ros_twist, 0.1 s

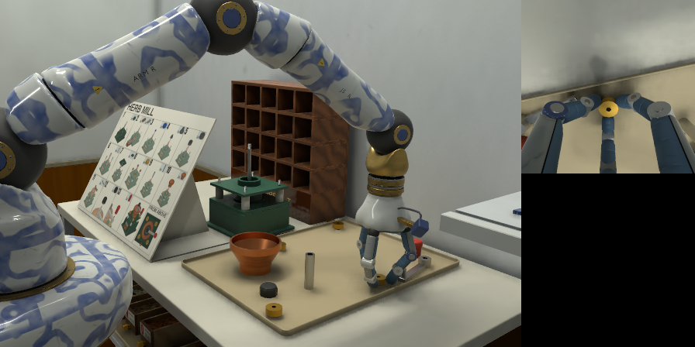R 606 -167 840, -1 -1 -100, -75 66 0, 25, tips 0 -20 147, 18 11 147, -18 10 146. Base. Camera -52 -717 1219, 57 79 -23, 81 -59 1

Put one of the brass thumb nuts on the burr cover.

twist: {linear: {x: 0.000, y: 0.000, z: 0.000}, angular: {x: 0.00, y: 0.00, z: 0.00}}
gripper: {position: 0.005}
thumb: {thumb_x: 0.000, thumb_y: 0.100, thumb_z: -0.049}
index: {index_x: -0.119, index_y: -0.067, index_z: -0.074}
middle: {middle_x: 0.116, middle_y: -0.068, middle_z: -0.069}
cmd_vel: {linear: {x: 0.000, y: 0.000}, angular: {z: 0.00}}
